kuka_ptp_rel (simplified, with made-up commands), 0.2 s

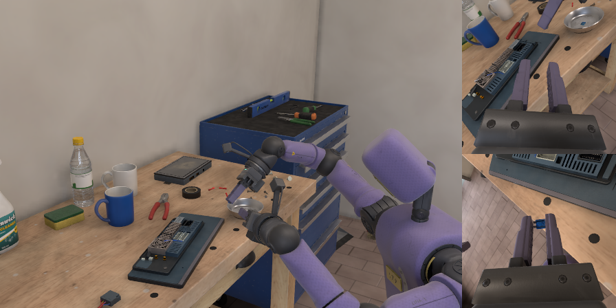R joints -14 109 50 99 -72 59 34, 460 -272 1001, 72 27 -65, 0 -93 -38, 14. L joints 91 11 -50 81 -79 47 -52, 454 -137 1017, 14 -98 -13, -89 -7 -44, 19. Torso joints 178. Camera 747 848 1518, -23 -92 -32, -97 24 1

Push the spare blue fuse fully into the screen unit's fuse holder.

R: PTP_REL {A1 -1.19, A2 0.25, A3 1.89, A4 2.63, A5 4.19, A6 -5.00, A7 -3.22}
R: GRIP(11.6)
L: PTP_REL {A1 0.56, A2 -3.19, A3 -0.96, A4 -3.30, A5 -0.74, A6 -1.02, A7 -0.93}
